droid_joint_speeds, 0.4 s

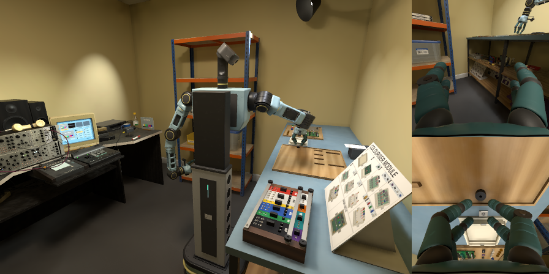R joints 44 55 -46 73 63 -72 -81, 566 -425 898, 26 0 -97, -1 100 0, 26, tips 19 -21 132, 19 21 131, -19 21 131, -19 -21 131. L joints -9 34 -80 37 48 96 89, 206 260 732, 83 -54 10, -55 -84 4, 112, tips 19 66 131, 19 -66 131, -19 -66 131, -19 66 131. Torso joints 767. Base. Camera -1109 -466 1401, 86 43 -28, 44 -90 -2

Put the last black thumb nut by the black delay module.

[-0.04, -0.05, -0.02, -0.08, -0.02, 0.08, -0.02, 0.77, 0.000, 0.000, 0.000, 0.000, 0.000, 0.000, 0.000, 0.000, 0.000, 0.000, 0.000, 0.000, 0.00, 0.00, 0.00, 0.00, 0.00, 0.00, 0.00, 0.00, 0.000, 0.000, 0.000, 0.000, 0.000, 0.000, 0.000, 0.000, 0.000, 0.000, 0.000, 0.000, 0.000, 0.000, 0.000, 0.000]
